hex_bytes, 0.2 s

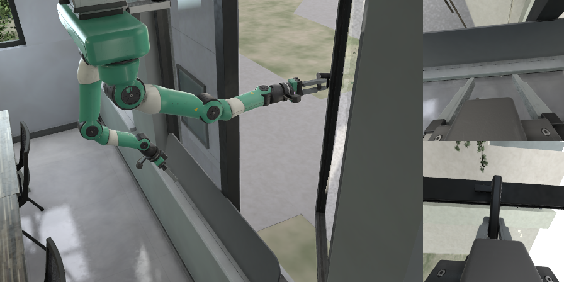R 392 633 1434, 96 -2 29, -1 -100 -3, 18. L -237 1116 1567, 43 88 21, 44 0 -90, 80. Base. Camera 2101, -2 52 86, 100 4 0

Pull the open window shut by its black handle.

800800800800800800FFF8008008008008008000006688BF800
